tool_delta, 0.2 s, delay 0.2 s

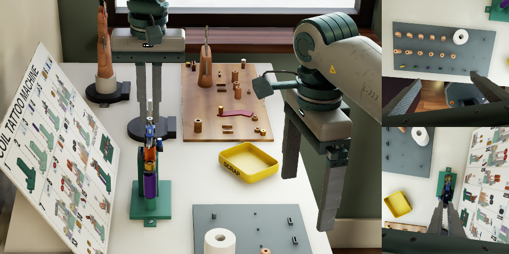R -70 588 1055, 0 100 0, -100 0 -3, 12. L 188 590 804, 0 100 0, -26 0 97, 128. Base. Camera 767, 1 50 86, 100 -1 0

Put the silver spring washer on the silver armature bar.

R500500503500500500497 L500500500 B500500500
